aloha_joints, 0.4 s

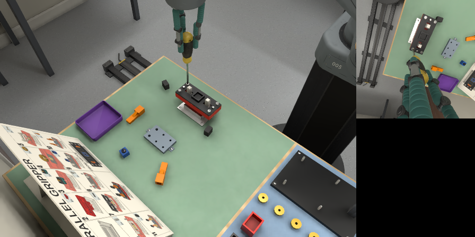R joints -18 88 40 67 -25 87 110, 361 -369 238, 0 0 -100, 43 90 0, 35. Torso joints 754. Base. Camera 840 80 809, -40 -41 -82, -69 72 -3
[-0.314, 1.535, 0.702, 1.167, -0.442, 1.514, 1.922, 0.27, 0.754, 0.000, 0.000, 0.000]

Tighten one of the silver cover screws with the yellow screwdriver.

[-0.284, 1.501, 0.676, 1.206, -0.433, 1.498, 1.561, 0.17, 0.754, 0.000, 0.000, 0.000]
